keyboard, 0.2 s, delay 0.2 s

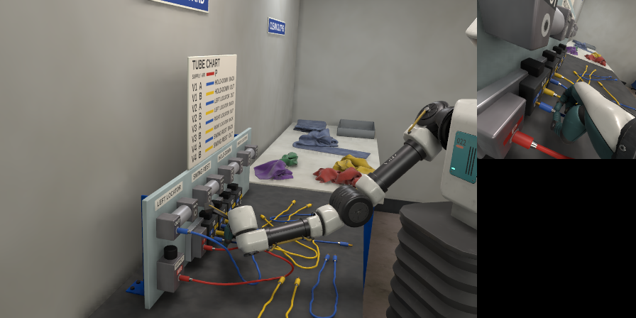R -20 618 1235, -31 91 29, 26 -21 94, 0, tips 16 38 107, 19 52 108, 6 45 63, -10 43 56, -22 42 51. Base. Camera 1510, 1 26 96, 100 -3 0

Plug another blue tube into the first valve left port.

> a7 r2 w2
